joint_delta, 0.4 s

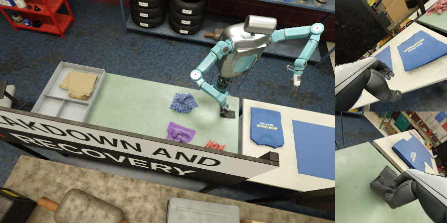R joints 32 57 -37 100 76 -67 -36, 432 -305 60, -8 -15 -99, 48 86 -17, 4, tips 17 41 122, 21 60 125, 5 61 124. L joints -35 123 25 125 61 -37 67, 462 279 223, 0 0 -100, -98 19 0, 44, tips 15 -18 124, 21 -76 125, 4 -76 126. Torso joints 355. Base. Camera 1024 -1097 1585, -42 19 -89, 32 95 5

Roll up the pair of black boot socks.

R620418411483391327579496t501516493i499487495m500495499 L500500500500500500500501t500500500i500501500m500500500 B500500500
